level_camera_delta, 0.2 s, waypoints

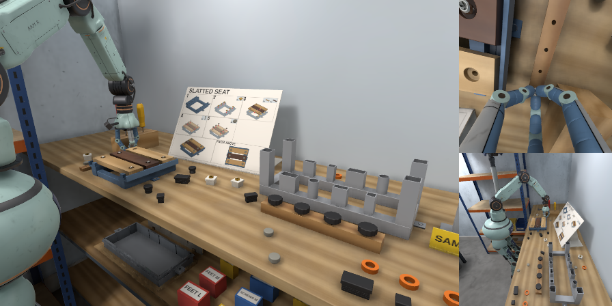R -408 322 1078, 0 100 0, -57 0 82, 4, tips 0 -10 146, 8 4 146, -9 5 146. Base. Camera 354, 0 30 95, 100 2 0

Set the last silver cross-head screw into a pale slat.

R500485500500500500496t500507496i490495494m510494494 B500500500
